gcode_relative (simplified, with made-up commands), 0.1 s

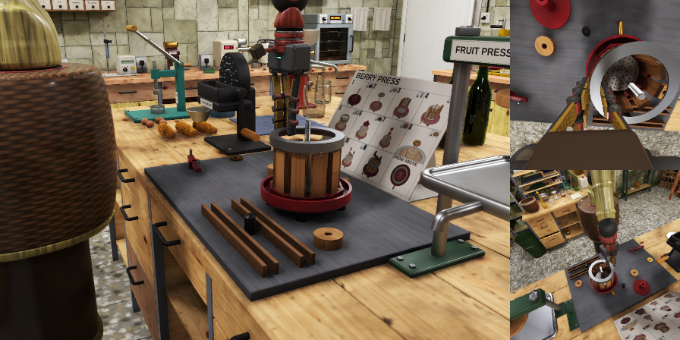R 527 -247 1009, 0 1 -100, 0 -100 -1, 18. Base. Camera -98 -1048 1234, 53 79 -31, 83 -56 0

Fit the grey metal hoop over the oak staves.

G91 G1 X0.4 Y0.2 Z-1.6 A0.0 B0.0 C0.0 S0.1
